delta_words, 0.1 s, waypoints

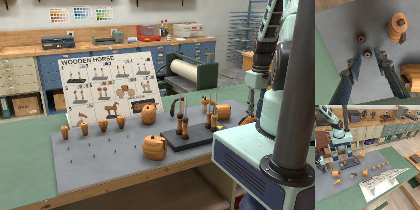R 395 434 984, -1 100 0, -91 -1 -41, 35. Base. Camera 479, -1 37 93, 100 2 0

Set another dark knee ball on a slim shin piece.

R down 13 tipaway 0 open 1 B500500500
